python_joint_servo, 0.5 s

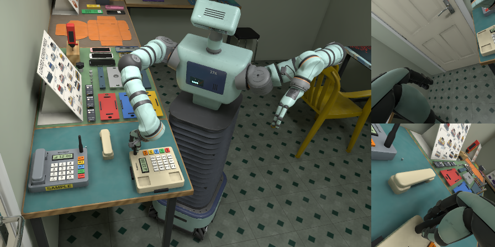R joints 110 28 -106 66 -114 132 -50, 523 -121 64, 0 0 -100, -59 -80 0, 6, tips 11 30 104, 20 51 105, 5 47 106. L joints 62 134 -31 123 144 -69 32, 378 361 312, 0 0 -100, -98 19 0, 81, tips 13 10 103, 18 -89 104, 3 -90 105. Torso joints 206. Base. Camera 1342 328 933, -75 -24 -61, -38 92 11
right.servo_j([1.913, 0.492, -1.854, 1.146, -1.987, 2.309, -0.870])
right.gripper.move(0.006)
right.move_thumb(0.011, 0.030, 0.104)
right.move_index(0.020, 0.051, 0.105)
right.move_middle(0.005, 0.047, 0.106)
left.servo_j([1.081, 2.339, -0.540, 2.141, 2.514, -1.196, 0.550])
left.gripper.move(0.081)
left.move_thumb(0.013, 0.010, 0.103)
left.move_index(0.018, -0.089, 0.104)
left.move_middle(0.003, -0.090, 0.105)
torso.move(0.206)
base.move(0.000, 0.000, 0.000)

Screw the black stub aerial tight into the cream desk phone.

right.servo_j([1.653, 0.609, -1.446, 0.965, -1.822, 2.315, 0.041])
right.gripper.move(0.000)
right.move_thumb(0.014, 0.046, 0.098)
right.move_index(0.019, 0.043, 0.103)
right.move_middle(0.005, 0.040, 0.101)
left.servo_j([1.079, 2.339, -0.541, 2.146, 2.510, -1.192, 0.552])
torso.move(0.208)
